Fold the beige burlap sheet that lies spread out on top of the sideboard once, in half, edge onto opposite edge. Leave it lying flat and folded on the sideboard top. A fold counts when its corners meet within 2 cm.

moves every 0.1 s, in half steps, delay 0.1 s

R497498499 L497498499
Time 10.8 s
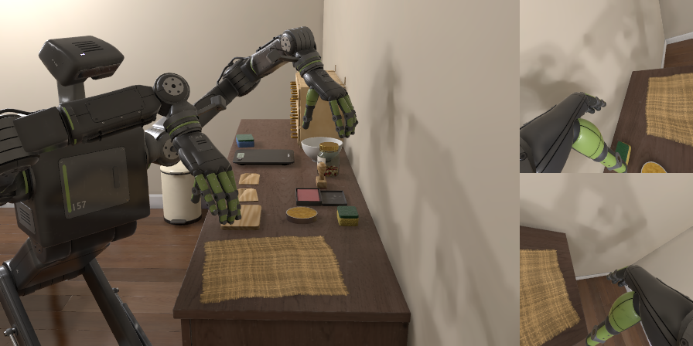C518 R481592478500600500568500426096t515488623i521606624m504606625r487607622l472604602e397557458 L539575558500600501432499573096t515512623i521394624m504394625r487393622l472396602e487554636

R497492499 L497492499
R497478499e501482502 L497478499e500482500
R498462501e501464502 L497462499e500466500
R498452501e501456502 L497450499e500458500
R497454499e501458502 L497452499e500460500
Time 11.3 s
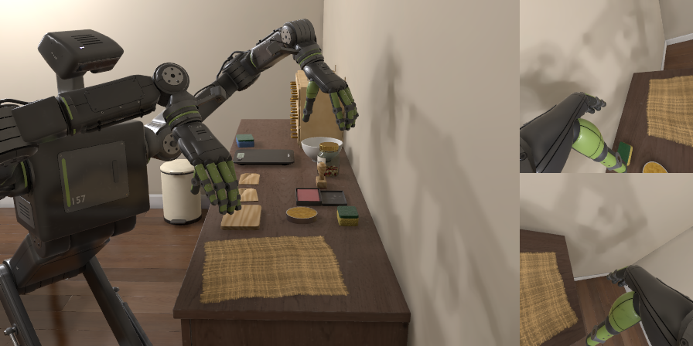C518 R481587478500600500568500427096t515488623i521606624m504606625r487607622l472604602e397552459 L539569558500600501432499573096t515512623i521394624m504394625r487393622l472396602e487549635

R497462499e503462501 L497460499e501464502
R497476499e502470499 L496474500e501474506
hold
L498498501
hold
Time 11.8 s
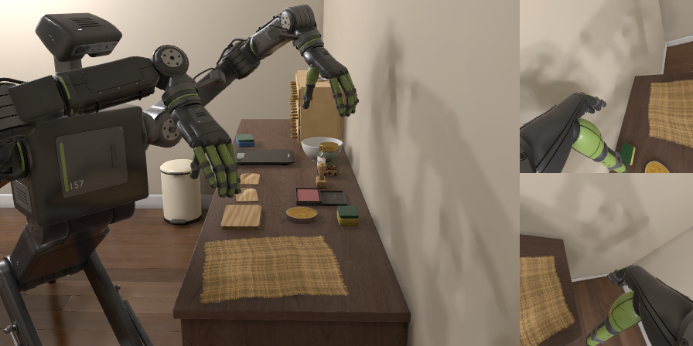C518 R481580478499600500568501426096t515488623i521606624m504606625r487607622l472604602e397544458 L539563558499600501432499573096t515512623i521394624m504394625r487393622l472396602e487541636

hold
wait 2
Li501500500r500507501l500501501
Li502500500m501500500r500533498l502518507
Lm502500500r502562474l505549500
Li502500500r502556453l507563474
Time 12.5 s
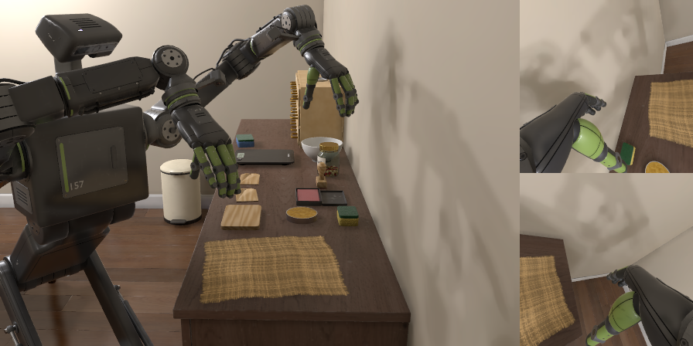C518 R481580478500600500568501426096t515488623i521606624m504606625r487607622l472604602e397544458 L539562558499600501432499573096t515512623i522395624m504394625r487414622l473406607e487541636

Lr503532451l505545454
Ll503517458
Lr500501490l500501479
Ll501500496
L492502491500502500500t500490501i500514501m500511500r500499496l501499498
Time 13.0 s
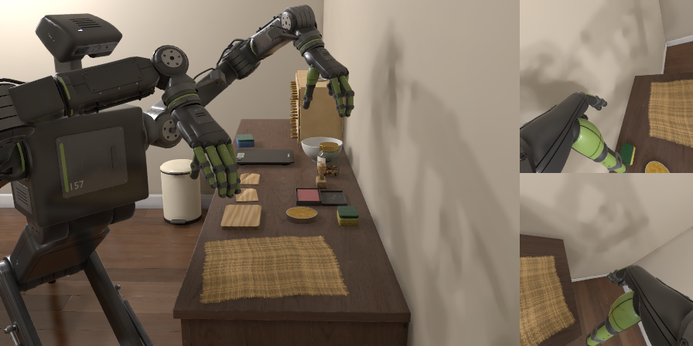C518 R481580478500600500568500426096t515488623i521606624m504606625r487607622l472604602e397544458 L539562558499600501432499573096t515512623i524395624m506394625r490461570l478462561e487541636

L484514470500508500500t500488501i500515501m500512500
L474526446500514500500t500487501i500513500m500512500l500499498
L467536426499520498500t500489500i500504500m500511500
L462544418499522498500t500494500i500504500m500505500
L462548418500522500500t500495500m500505500
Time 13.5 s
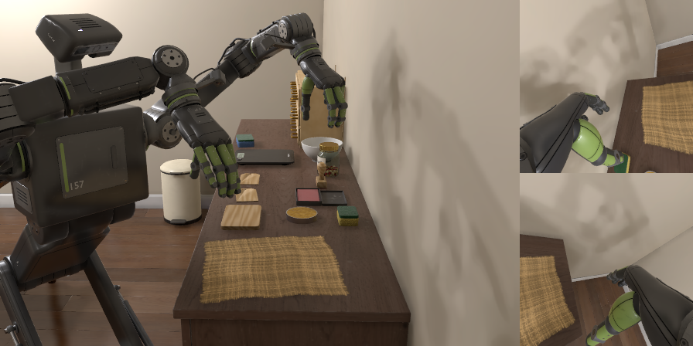C518 R481580478500600500568500426096t515488623i521606624m504606625r487607622l472604602e397544458 L534570545500600501441499581071t515496624i524410625m506410625r490460566l479461560e490539630

L462548418500522500500t500493500i500505500l500500499
L463552420497524499500t500499500i500501500l501500500
L464556421497524499500
L465558423497524499500t500502500
L466562425497524499500i500499500
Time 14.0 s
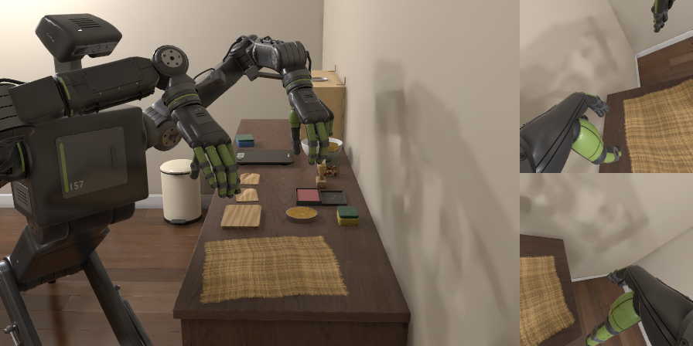C518 R481580478500600500568500426096t515488623i521606624m504606625r487607622l472604602e397544458 L525583525500600501458499591064t515492624i524414625m506413625r490460566l479461559e494536619

L468568428498524501500
L469572433498520501500
L472576438499516498500
L474580441499514498500
L476582445497512499500
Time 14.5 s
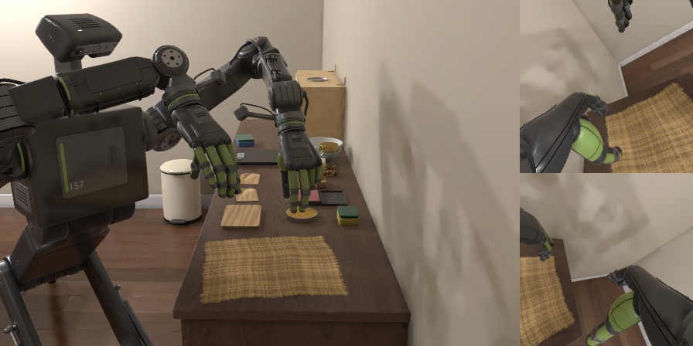C518 R481580478499600500568500426096t515488623i521606624m504606625r487607622l472604602e398544459 L517603506500600501477499597065t515493624i524413625m506413625r490460566l479461559e500537602

L476584449497510499500
L478586452499510498500
L480580459500510500500e518536440
L486560469498508501500e518540461
L491534482497506499500e512526477
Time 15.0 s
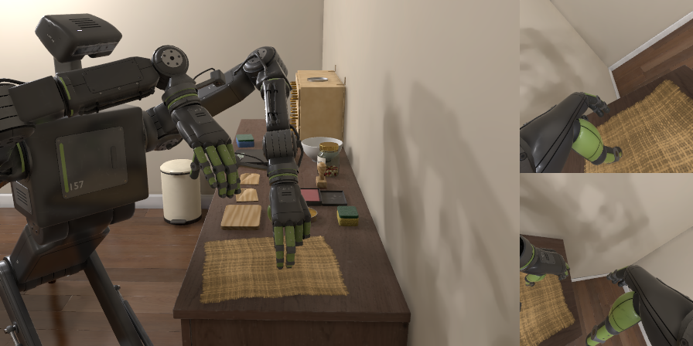C518 R481580478500600500568500426096t515488623i521606624m504606625r487607622l472604602e398544459 L511626493500600501488499599065t515493624i524413625m506413625r490460566l479461559e505543584

L494512494e503510486
Le501502497
hold
hold
hold
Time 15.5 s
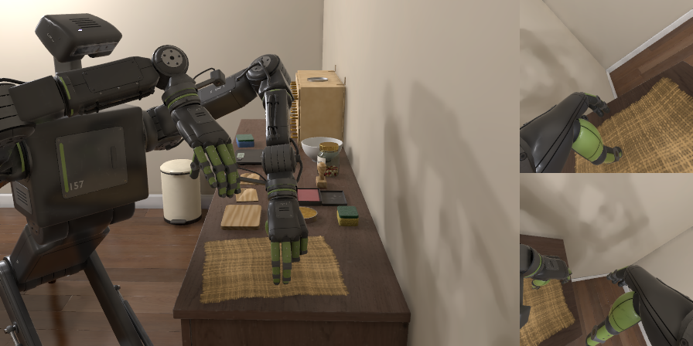C518 R481580478500600500568500427096t515488623i521606624m504606625r487607622l472604602e398544459 L510631490500600500491500600065t515493624i524413625m506413625r490460566l479461559e506546581

hold
L497496499
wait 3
L496512500
L494526501
L496528500
L497518499
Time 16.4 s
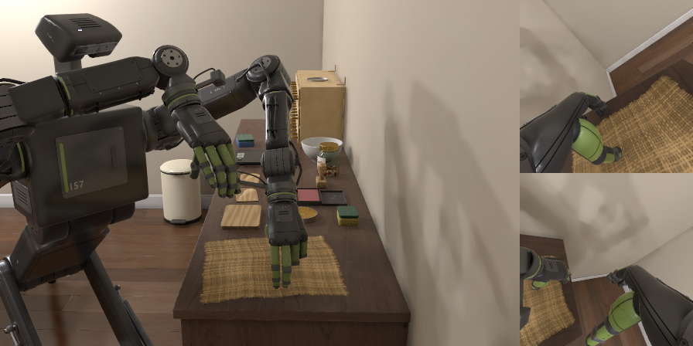C518 R481580478500600500568500426096t515488623i521606624m504606625r487607622l472604602e398544459 L510634491500600500490500600065t515493624i524413625m506413625r490460566l479461559e506547579

L497514499
L497514499e504512495
Le504512500
hold
L497500502
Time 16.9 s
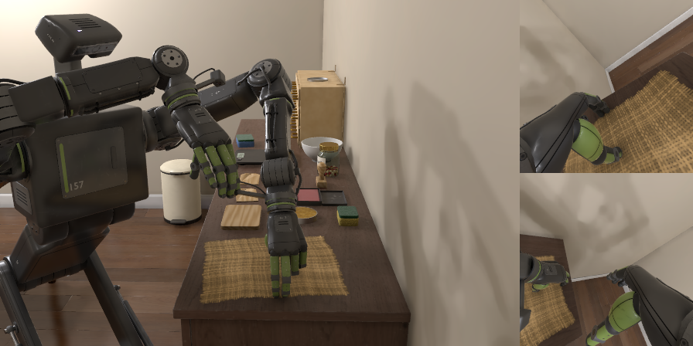C518 R481580478500600500568500426096t515488623i521606624m504606625r487607622l472604602e398544459 L510638490500600500490500600065t515493624i524413625m506413625r490460566l479461559e507548578

Lm501500500
hold
hold
L498502501t500495500i500505500m500505500
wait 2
Lt500495500i500505500m500505500
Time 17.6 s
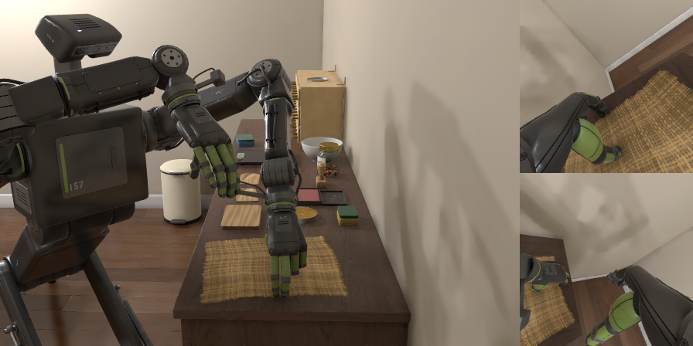C518 R481580478500600500568500426096t515488623i521606624m504606625r487607622l472604602e398544459 L510638490500600500490500600059t515491624i524417625m507417625r490460566l479461559e507548578

Lt500495500i500505500m500505500
Li500505500m500505500
Lt500495500i500505500m500505500
Lt500495500i500505500m500505500
Li500505500m500505500
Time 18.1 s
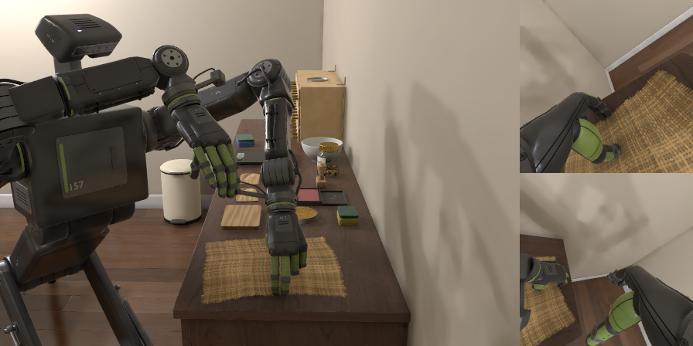C518 R481580478500600500568500426096t515488623i521606624m504606625r487607622l472604602e398544459 L510638490500600500490500600050t515488624i524423626m507423625r490460566l479461559e507548578

Lt501500500i500506500m500505500
Lt500501500i500506500m500505500
Li500506500m500505500
Li500506500m500505500
Li500506500m500505500
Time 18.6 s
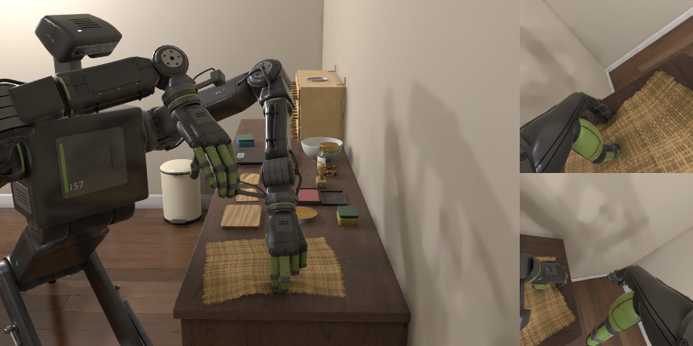C518 R481580478500600500568501426096t515488623i521606624m504606625r487607622l472604602e398544459 L510638490500600499490501600042t515488624i524432626m507431625r490460566l479461559e507548578

Li500506500m500505500
Li500507500m500505500
Li500507499m500505500
Li500507499m500505500
Li500506500m500505500
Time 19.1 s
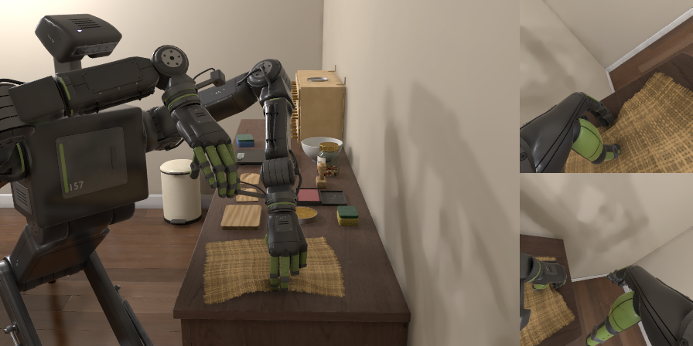C518 R481580478500600500568500426096t515488623i521606624m504606625r487607622l472604602e398544459 L510638490500600499490501600034t515488624i524441625m507438625r490460566l479461559e507549578

Li500505500m500504500
Li500505500m500504500
Li500506500m500505500
Li500505500
Li500506499m500505500
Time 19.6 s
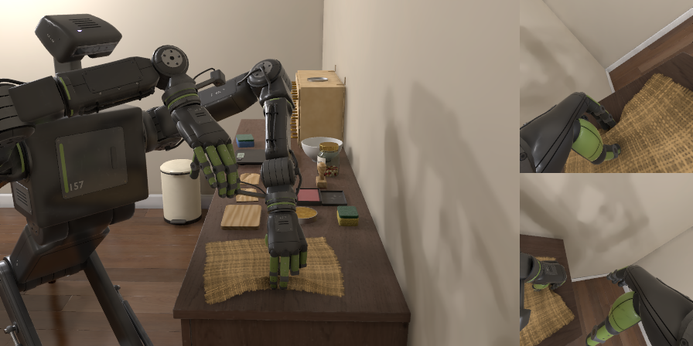C518 R481580478500600500568500426096t515488623i521606624m504606625r487607622l472604602e398544459 L510638490500600499490501600027t515488624i524448626m507444625r490460566l479461559e507548578

Lm500505500
Lm500505500
Lm500505500
Lt500492500i499502500m499500500
Lt501486499i498504499m499502499r500500499l500500499
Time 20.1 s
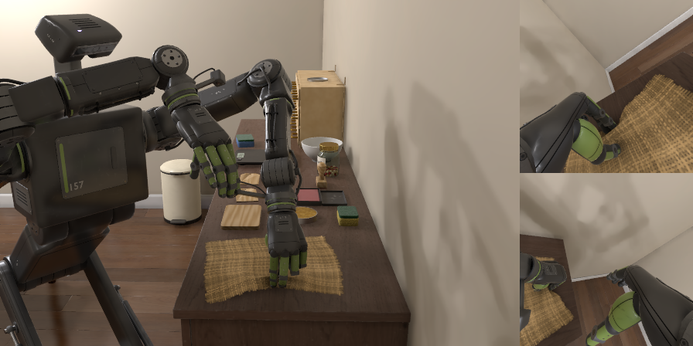C518 R481580478500600500568500426096t515488623i521606624m504606625r487607622l472604602e398544459 L510638490500600500490500600020t515488624i524453625m507451625r490460566l479461559e507548578

Lt501480498i498505498m499504498r500500497l500500497
Lt502480497i498506498m499506497
Lt501485497m500506498r500500497
Lt501487497m500505498r500500497l501499498
Lm500505498l501499498
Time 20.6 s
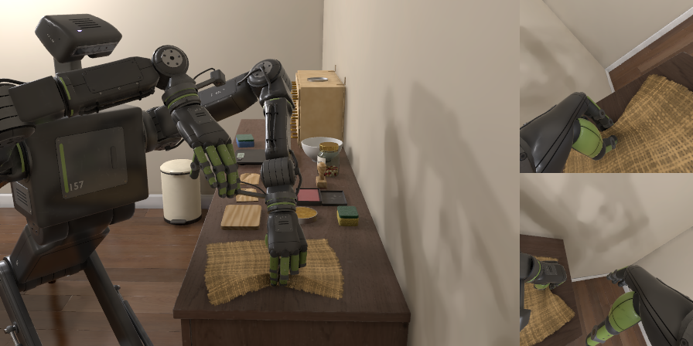C518 R481580478500600500568500427096t515488623i521606624m504606625r487607622l472604602e398544459 L510638490500600500490500600003t515474623i523456623m506455623r490460563l479461557e507548578

L497500502t502487497m499505498r500500497l501499498
L496488505497500499500r500500497l500500498
L495474510493500500500l500500498
L495454519487500498500r500499497l500500498
L496436524484500496500l500499498
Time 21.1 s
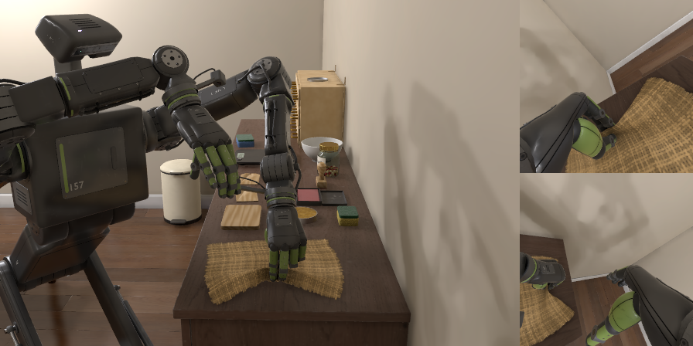C518 R481580478499600500568501426096t515488623i521606624m504606625r487607622l472604602e398544459 L510634492500600496490504599000t515471623i523455624m506456624r490460559l479460553e507547581

L493432530482500497500
L492438537483500499500r500499499l500499499
L495444545480500498500
L494450552477500497500r500499499
L491462559476500498500r500499499
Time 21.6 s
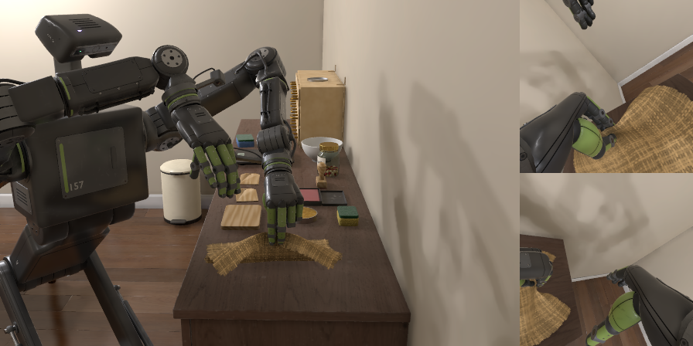C518 R481580478500600500568501427096t515488623i521606624m504606625r487607622l472604602e398544459 L509618501503597477490523597000t515471623i523455624m506456624r490458557l478458551e504543601

L491474566476500498500
L491490571476500498500r499499499
L491504571477500497500e476618615
L490512557482500497500
L492516540487500498500
